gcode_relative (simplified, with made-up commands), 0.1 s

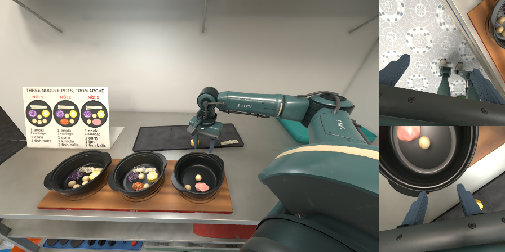R 410 -369 117, 2 1 -100, 88 47 2, 53. L 508 259 242, 0 0 -100, 0 -100 0, 110. Base. Head -38 35. Camera 99 -54 525, 65 -51 -57, -62 -79 0

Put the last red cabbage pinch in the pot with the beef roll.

T1 G91 G1 X15.4 Y-19.3 Z-1.3 A0.1 B0.2 C-7.7 S52.7
